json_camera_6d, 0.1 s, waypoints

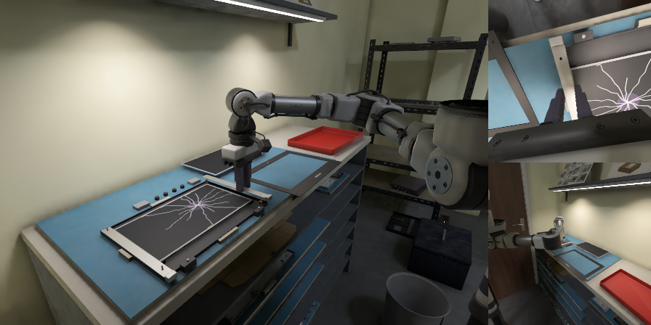R -2 62 735, 2 93 36, -61 30 -73, 19. Base. Camera 376, -2 -93 -36
{"arm": {"position": [-0.002, 0.062, 0.735], "rotation": [0.793, 0.206, -0.573, -0.609, 0.299, -0.735], "gripper": 0.019}, "base": [0.000, 0.000, 0.000]}

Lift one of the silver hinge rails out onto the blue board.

{"arm": {"position": [0.012, 0.055, 0.747], "rotation": [0.790, 0.205, -0.578, -0.613, 0.296, -0.732], "gripper": 0.013}, "base": [0.000, 0.000, 0.000]}
